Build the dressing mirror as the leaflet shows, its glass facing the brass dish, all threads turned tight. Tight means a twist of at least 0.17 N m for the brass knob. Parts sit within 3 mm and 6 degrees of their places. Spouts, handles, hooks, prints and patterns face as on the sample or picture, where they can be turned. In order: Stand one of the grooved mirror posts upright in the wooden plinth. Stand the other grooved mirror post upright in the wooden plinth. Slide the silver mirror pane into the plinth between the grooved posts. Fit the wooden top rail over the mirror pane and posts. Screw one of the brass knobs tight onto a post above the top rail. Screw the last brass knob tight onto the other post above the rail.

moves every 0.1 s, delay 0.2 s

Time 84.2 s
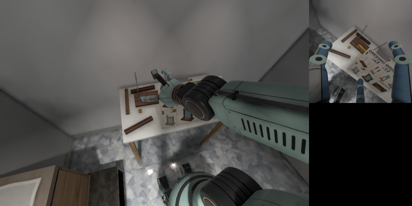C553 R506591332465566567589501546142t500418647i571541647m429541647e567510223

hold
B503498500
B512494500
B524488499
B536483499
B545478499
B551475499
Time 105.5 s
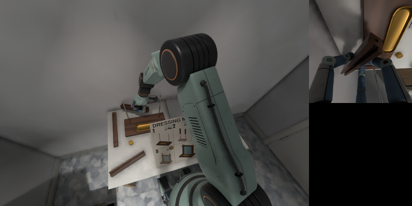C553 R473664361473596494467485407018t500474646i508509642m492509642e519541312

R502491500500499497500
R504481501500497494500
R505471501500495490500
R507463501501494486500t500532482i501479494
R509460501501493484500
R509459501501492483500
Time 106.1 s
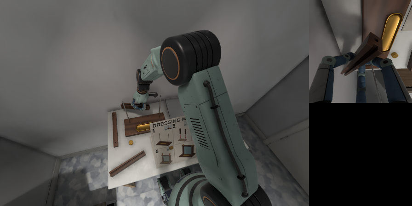C553 R476655361485599493471488405018t500474646i508509642m492509642e519536308

R509459501501492482500
R509460500501493482500
R510461500501493483500
R510462500501492483500
R509462500501492482500
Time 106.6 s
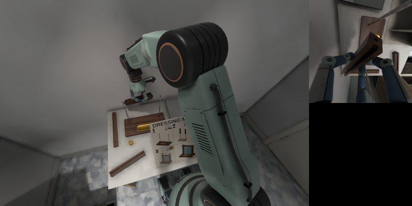C553 R482634361517598495482498402018t500474646i508509642m492509642e517532301

R509463500501492482500
R510463499501492482500
R511465498500492483500
R512464498500492483500
R513465498501493483500
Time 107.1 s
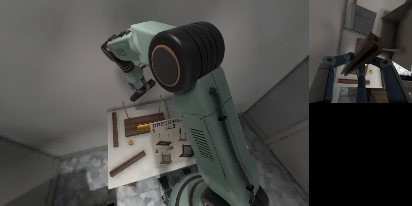C553 R488613361547588502497504400018t500474646i508509642m492509642e513531298

R514464498501493482500
R515465497501492482500t500532481i502480495m501478493
R518466496501492483500
R521466494501492483500
R525471492501493483500
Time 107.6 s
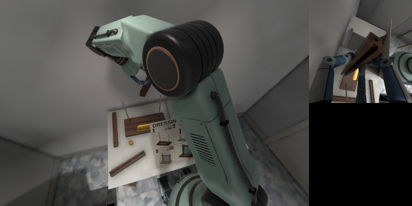C553 R497594360571569512513503401018t500474646i508510642m492509642e512528293

R528478490501494484500
R524490490501495487500
R518500492500496491500
R510503495500498495500
hold
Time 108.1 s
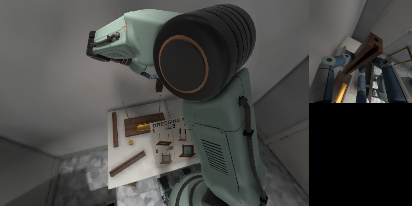C553 R511582356585547523526500403018t500474646i508510642m492509642e517522287

R500500500
hold
hold
hold
hold
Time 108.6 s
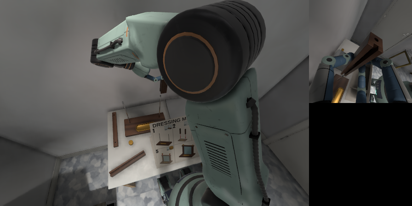C553 R512583355586545523526499404018t500474646i508510642m492509642e518522287

R497501499
R494503498500501499500
R490506497499502499500
R487509496499502499500
R491508498
R496506499
R499503500
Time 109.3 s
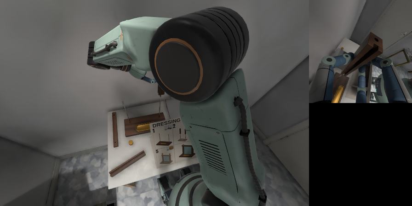C553 R508585354587544521524498403018t500474646i508510642m492509642e514525289

hold
hold
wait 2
R500501499
R500504499
R500506500
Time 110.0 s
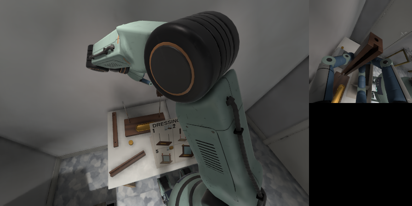C553 R507587354587544521524498403018t500474646i508510642m492509642e513525289

R500507500
R500505500
R500503500
hold
R500501500
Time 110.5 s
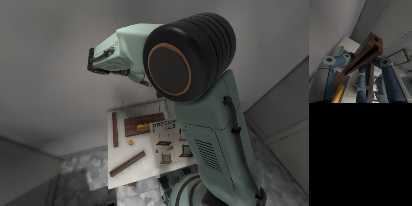C553 R507589354587544521524498403018t500474646i508510642m492509642e512526289

hold
hold
hold
R500503500
R500508500500501500500
R500515500
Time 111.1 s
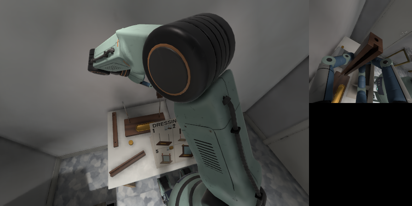C553 R507590354587544521524498403018t500474646i508510642m492509642e512526290

R500523500500501501500
R500532500500500503500
R500538500499500505500
R500540500498500506500
R500541500498500506500m502478491
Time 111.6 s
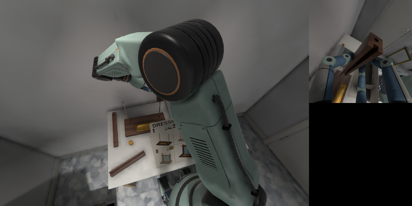C553 R507604354586547520523498403018t500474646i508510642m492509643e509529293

R500541500499500506500
R500541500499500507500
R500542500498500507500
R500541500498500507500
R500541500499500507500
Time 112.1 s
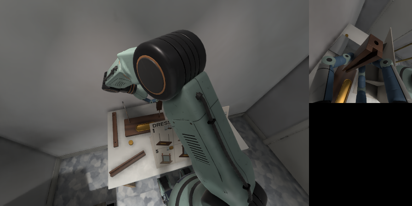C553 R507625354581556518523498403018t500474646i508510642m491509643e506536298

R499539500499499507500
R499531500499499505500
R500520500
R500511500
R500506500500500501500
